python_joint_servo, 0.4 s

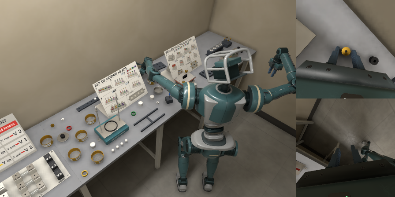R joints 104 71 -87 77 91 -106 85, 455 -504 1022, 0 0 -100, -98 -20 0, 33. L joints 86 47 -105 39 -101 69 -104, 579 590 835, 8 39 -92, 98 -20 0, 37. Torso joints 340. Base. Camera -971 407 2094, 71 5 -71, 7 -100 0
right.servo_j([1.810, 1.239, -1.519, 1.347, 1.584, -1.856, 1.479])
right.gripper.move(0.033)
left.servo_j([1.495, 0.815, -1.837, 0.673, -1.762, 1.203, -1.809])
left.gripper.move(0.037)
torso.move(0.340)
base.move(0.000, 0.000, 0.000)

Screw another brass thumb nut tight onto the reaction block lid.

left.servo_j([1.495, 0.814, -1.837, 0.672, -1.763, 1.203, -1.808])
left.gripper.move(0.017)
